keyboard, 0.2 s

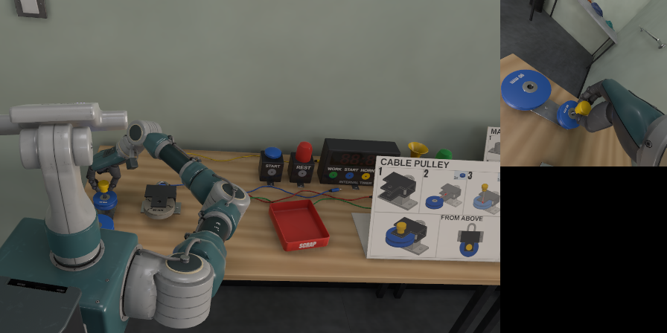R -333 879 997, -8 100 3, -99 -8 -6, 15, tips 16 33 124, 24 64 125, 5 61 124, -10 43 56, -22 42 51. Base. Camera 1778, 6 61 79, 99 -10 0

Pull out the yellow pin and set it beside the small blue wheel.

> f1 thumb -1 -9 2 index 0 7 2 middle 0 5 2
